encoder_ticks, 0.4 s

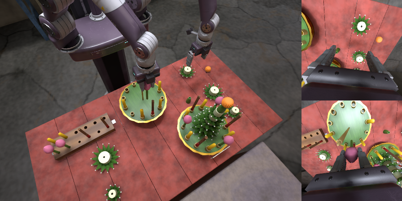R joints -30 31 8 96 -1 46 36, 433 22 1090, 0 -1 -100, 11 99 -1, 37. L joints 29 28 20 108 0 24 -29, 373 365 1004, 0 0 -100, 0 100 0, 94. Torso joints 817. Base. Camera 766 -149 1662, -40 23 -89, 50 86 0
1710,2400,2138,3135,2042,2566,2463,37,2380,2362,2279,3275,2045,2323,1718,94,817,0,0,2048

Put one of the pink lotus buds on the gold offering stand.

1613,2527,2126,3001,2052,2579,2591,0,2380,2361,2279,3276,2046,2324,1718,94,817,0,0,2048
